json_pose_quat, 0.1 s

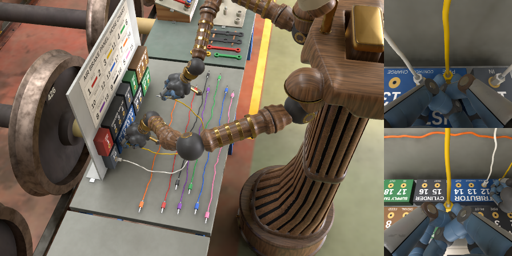R 720 -28 230, 57 0 -82, 59 70 40, 0, tips 0 28 134, -29 2 101, 4 16 174, -15 -4 174. L 885 191 68, 55 -1 -83, -58 71 -39, 0, tips 0 -28 134, -29 -2 101, 6 -13 172, -13 7 172. Base. Camera 222 1337 1705, 17 -62 -77, -98 -22 -4
{"right": {"position": [0.720, -0.028, 0.230], "rotation": [0.276, 0.368, 0.881, 0.114], "gripper": 0.000, "thumb": [0.000, 0.028, 0.134], "index": [-0.029, 0.002, 0.101], "middle": [0.004, 0.016, 0.174], "ring": [-0.015, -0.004, 0.174]}, "left": {"position": [0.885, 0.191, 0.068], "rotation": [0.265, -0.361, 0.887, -0.111], "gripper": 0.000, "thumb": [0.000, -0.028, 0.134], "index": [-0.029, -0.002, 0.101], "middle": [0.006, -0.013, 0.172], "ring": [-0.013, 0.007, 0.172]}, "base": [0.000, 0.000, 0.000]}

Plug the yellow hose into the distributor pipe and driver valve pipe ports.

{"right": {"position": [0.721, -0.029, 0.229], "thumb": [0.000, 0.034, 0.122], "index": [-0.025, 0.000, 0.114], "middle": [-0.004, 0.004, 0.166], "ring": [-0.003, 0.005, 0.166]}, "left": {"position": [0.887, 0.192, 0.068], "rotation": [0.270, -0.361, 0.885, -0.114], "thumb": [0.000, -0.034, 0.122], "index": [-0.025, 0.000, 0.113], "middle": [-0.006, -0.003, 0.166], "ring": [-0.004, -0.004, 0.167]}}
